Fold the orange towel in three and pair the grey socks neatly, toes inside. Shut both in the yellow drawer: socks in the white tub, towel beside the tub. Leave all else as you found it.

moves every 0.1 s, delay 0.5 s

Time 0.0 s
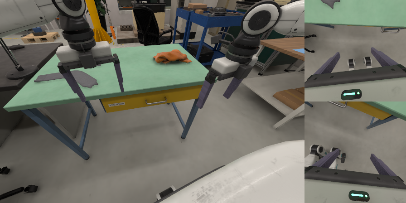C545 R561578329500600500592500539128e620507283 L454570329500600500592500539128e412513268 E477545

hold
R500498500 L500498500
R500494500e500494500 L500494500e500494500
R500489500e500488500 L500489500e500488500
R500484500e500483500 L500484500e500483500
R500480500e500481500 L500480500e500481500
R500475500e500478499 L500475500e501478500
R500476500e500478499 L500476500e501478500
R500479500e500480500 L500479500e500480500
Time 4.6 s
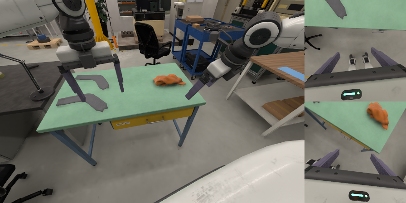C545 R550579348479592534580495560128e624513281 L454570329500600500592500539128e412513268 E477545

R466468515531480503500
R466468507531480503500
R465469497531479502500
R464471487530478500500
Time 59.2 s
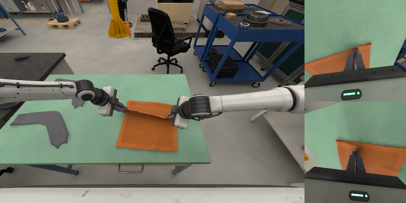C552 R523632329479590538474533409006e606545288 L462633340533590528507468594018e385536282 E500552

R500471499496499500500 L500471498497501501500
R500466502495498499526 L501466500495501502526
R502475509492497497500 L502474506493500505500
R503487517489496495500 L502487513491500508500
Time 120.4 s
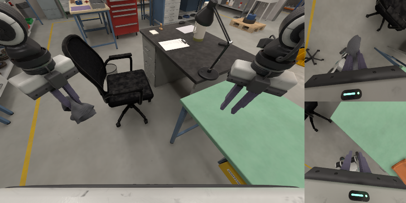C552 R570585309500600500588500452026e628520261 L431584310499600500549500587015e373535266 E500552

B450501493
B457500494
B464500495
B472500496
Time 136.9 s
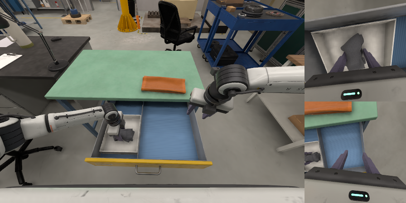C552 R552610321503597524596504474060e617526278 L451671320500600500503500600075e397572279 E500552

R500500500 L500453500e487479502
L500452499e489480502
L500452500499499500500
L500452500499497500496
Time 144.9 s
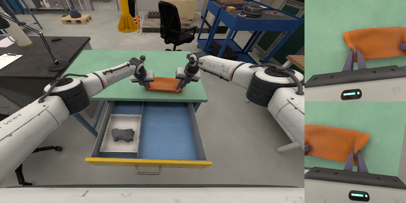C552 R546634387489596526599513491013e575549301 L492634392516589543599486491013e443556301 E500552

R504465493 L497464493499500501500
R504466492499500499497 L496466493499500501497e485480503
R504468491 L496469491e483479502
R505474484 L496475484499499501497e483484501
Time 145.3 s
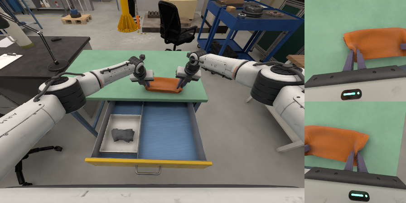C552 R546631386490596526599513491012e577547301 L491631391516589543599486491012e440555301 E500552

R507482477500500498500 L497481476499499503500
R508491469500499497500 L499490467499498504500
R508497462499499496500 L499498460499498504500
R508501457499499495500e524486485 L500502455498498505500
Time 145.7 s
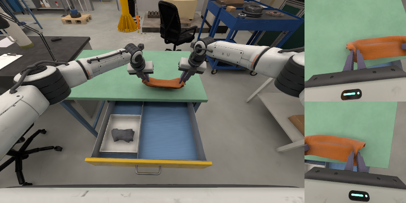C552 R546616383489596526599513492011e585538299 L491616388516589543599486491012e432548302 E500552

R508504455499498495500 L500504453498497505500e490496498
R509505454499498495500 L500505452498497505500e494495499
R508506455499499495500 L500506453498497506500
R507511459499499495500 L499512457498498506500
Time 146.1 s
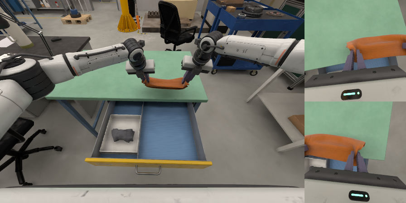C552 R547609371491596526599511493011e596531295 L492609375513590542599489492011e424543302 E500552

R507517465499499496500 L499518462498498504500
R506525471499499496500 L498526470498498503500
R505533476 L497532476499498503500
R505540482 L496540482499499503500e505517498
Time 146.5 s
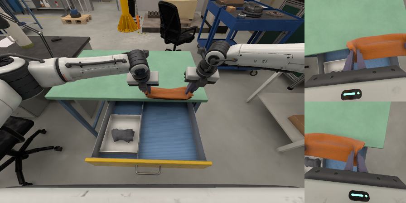C552 R549611352496596526600506496011e606526288 L494611354507591540600494495011e419542301 E500552

R505545487 L496545487e506520497
R504548489 L495548490500499502500e506524495
R504549489 L495549490e506525494
R504547489 L495547490e506524493
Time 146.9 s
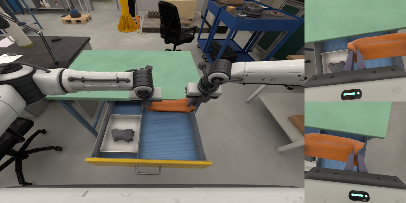C552 R550619338499597526600502498011e612527284 L495619339503592539600498497011e419546301 E500552

R504545488 L495545489e506525492
R504539488 L495539488e506521493
R505533486 L495533487
R504528486 L495529487
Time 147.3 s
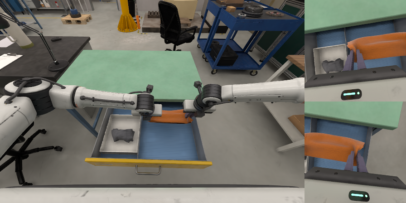C552 R550639332499597526600502498011e611536285 L495639333502592538600499497011e421555299 E500552

R504526486 L495527487
R505525487 L495524488
R505522489500500498523 L495522490500499502524
R505517492 L494517492
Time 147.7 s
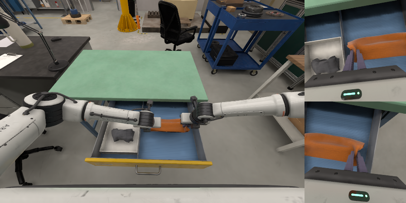C552 R550656326499597525600502498011e608546286 L495656328502592538600499497011e424565296 E500552

R506512494 L493512495e502503498
R505506497 L494506497
R503501499 L498502498
R504500499 L497502499
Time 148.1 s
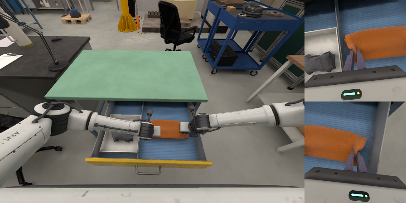C552 R550667321499597525600502498011e606554285 L494667322502592538600499497011e425572292 E500552

R504498499 L496499499
R503491498 L495492498500500500497
R503481497 L496482496500500500490
R503467495 L497467494500500501490
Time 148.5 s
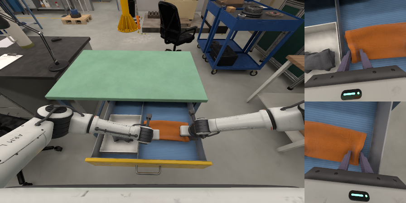C552 R552671319500597526600501498035e606557284 L493671321501592539600500498035e425574291 E500552

R504457492 L496456493e488478509
R506453491 L494453492500500500503e486475509
R508453491 L492454491e485476506
R509454491 L490454491e485477504
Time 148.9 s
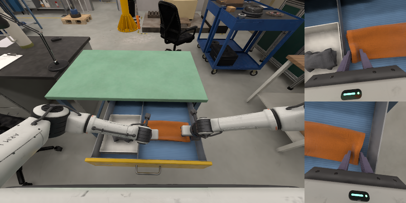C552 R553668318500597526600500498034e608555283 L491668320501592539600500498035e423573291 E500552

R510455491 L489454491e486478503
R510455491 L489455491e487476503
R509457491 L490458492
R506474494 L494474495
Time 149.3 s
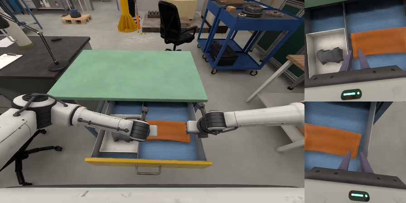C552 R555649315500597526600500498034e615545279 L489649316501592539600500497029e418565294 E500552

hold
hold
R500501501
L501501497498500500500
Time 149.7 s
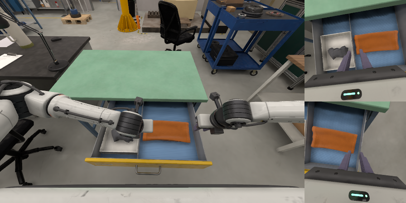C552 R560628310500597526600500498034e624535270 L484628312501592539600500497034e411554296 E500552

L504505481492500500500
L508510464486500501500
L510513455483500501500
L510512454483500500500e511511501
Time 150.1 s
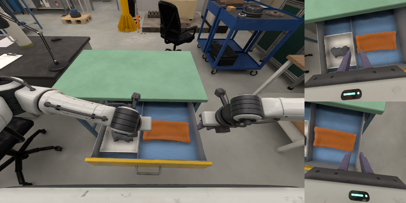C552 R561624309500597526600500498034e626532266 L483624311501592539600500498034e409551296 E500552

Re499497502 L509512455483500500500e510511500
L510512455482500500500e511515498
L510511455482500500500e511516497
R500500500 L510511456483500500500
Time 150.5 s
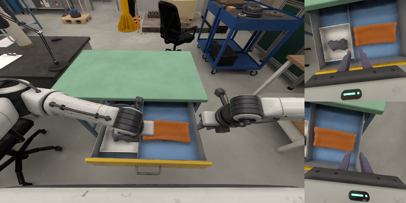C552 R561624309500597526600500498034e626532267 L485627300500597525600501497034e411553296 E500552

L508514459484500500500
L507519464487500500500
L504529474492500500500
L502539483496500500500
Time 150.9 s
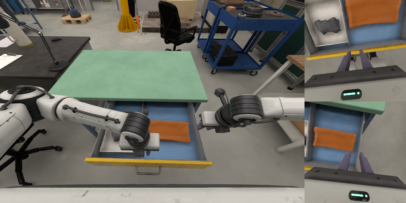C552 R561624309501597526600500498034e626531267 L490633280500600498600500498034e416559296 E500552

L501544488
L500543492e504517490
L499535504502500500500
L500524519504500500500
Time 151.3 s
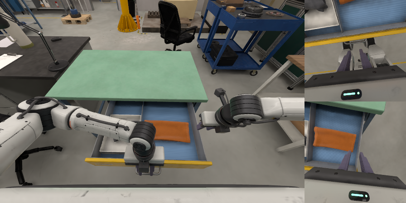C552 R561624309500597526600500498034e626531267 L493640263499597477600500497034e420568294 E500552

L501514535506500499500
L501508550508500499500
L500507560509500500500
L500506558509500500500e504489509
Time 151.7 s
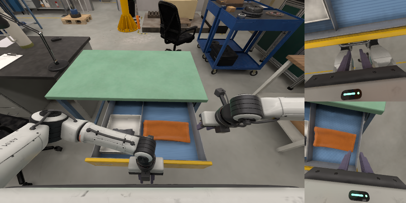C552 R561624309500597526600500498034e626531267 L493659259499597475600501497034e422577289 E500552

L501505557509500500500e504489508
L500503557508500499500e505492506
L500503557508500499500e505492506
L500504557509500500500e508493506
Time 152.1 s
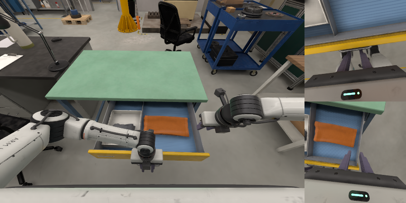C552 R561624310500597526600500498034e626531267 L494664274499598482600500497034e422577289 E500552

L500503557509500500500e509494505
L500503556509500499500e509496504
L500503556509500499500e512496504
L500503556508500500500e515496504
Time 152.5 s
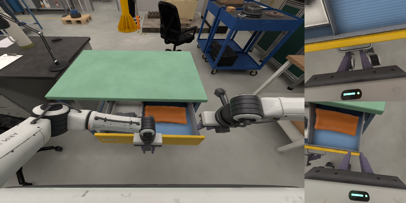C552 R561624310500597526600500498034e626531267 L494666296499600493600500497034e424573292 E500552

L500502557508500500500
L500502556509500500500
L500500551508500500500
L500499545506500500500
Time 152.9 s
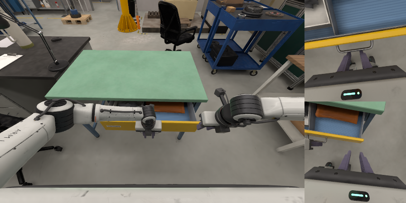C552 R561624310501597526600500498034e626531267 L495667318500600504600500497034e428571294 E500552

L500497537
L500495529
L500495518
hold
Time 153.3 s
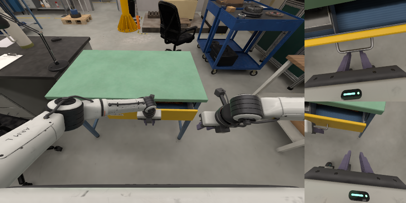C552 R561624310501597526600500498034e626531267 L495668340500599515600501497034e436570295 E500552

L500496505502500499500
hold
hold
hold
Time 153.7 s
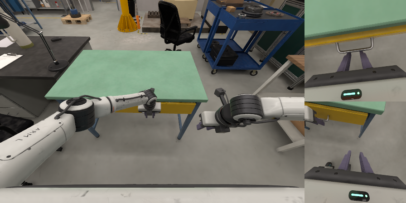C552 R561624309501597526600500498034e626531267 L496668352500598518600501497034e444570295 E500552

hold
hold
L499495506
L500495509
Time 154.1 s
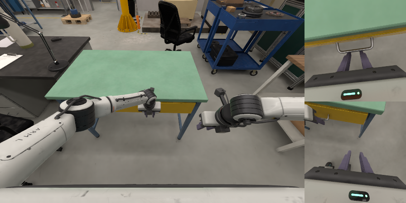C552 R561624309500597526600500498034e626531267 L496668352500598518600500497034e444570295 E500552

L500494511
L500493511
L500493511
L500493511502500500500
L500493511
L500493510
L501495508
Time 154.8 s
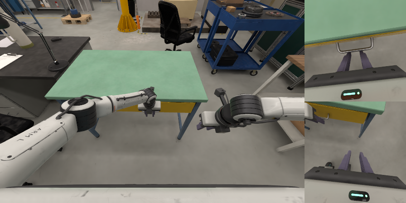C552 R561624309500597526600500498034e626531267 L496668354500598518600500497034e446570295 E500552

L501494510
L501493513
L500501500500500500500
hold
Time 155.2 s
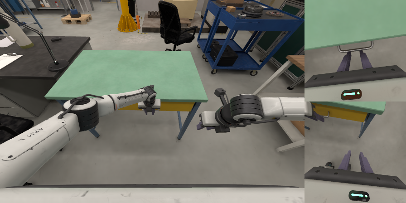C552 R561624309500597526600500498034e626531267 L496667357500598519600500497034e448570295 E500552

hold
hold
hold
hold
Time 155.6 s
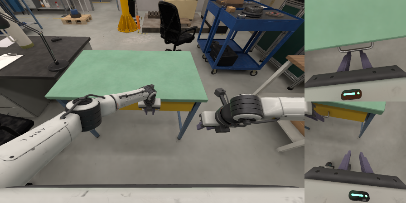C552 R561624310501597526600500498034e626531267 L496667357500598517600500497034e450570295 E500552

L500498498
L500495486501500500500
L499492473
L494488468501500500500
L486481471e459489503
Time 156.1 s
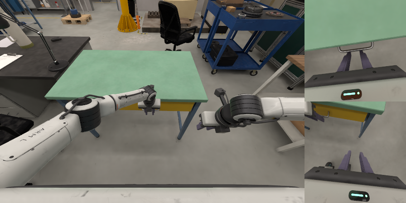C552 R561624309500597526600500498034e626531267 L495667357500598518600500497034e449570295 E500552

L478474476e457484502
L472469482e457482500
L469468485e458481497
L468467485499499500500e460480495
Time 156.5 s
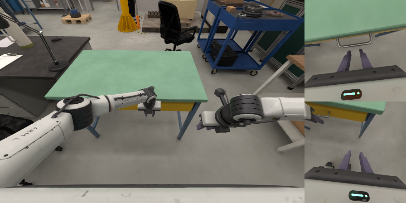C552 R561624309500597526600500498034e626531267 L496665351500598519600500497034e441569295 E500552

L468467485e461479492
L468467486
L467467486
L467467486
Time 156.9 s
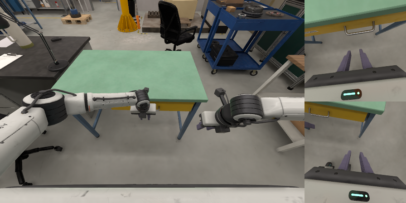C552 R561624309500597526600500498034e626531267 L487654340500598520600500497034e422563296 E500552

L468467486
L469467486
L475474489
L487487495
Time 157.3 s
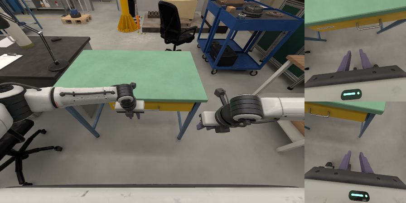C552 R561624309500597526600500498034e626531267 L473640333501598520600500498034e405555293 E500552

hold
hold
hold
hold
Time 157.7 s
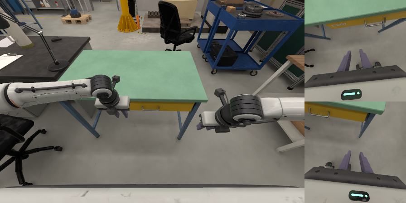C552 R561624309500597525600500498034e626531267 L458625327501598520600500498034e390547285 E500552

L500500500
hold
hold
hold
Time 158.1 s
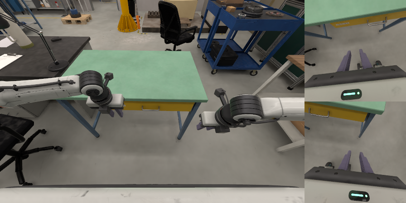C552 R561624309500597525600500498034e626531267 L455622326500598520600500498034e387545283 E500552

hold
hold
hold
hold
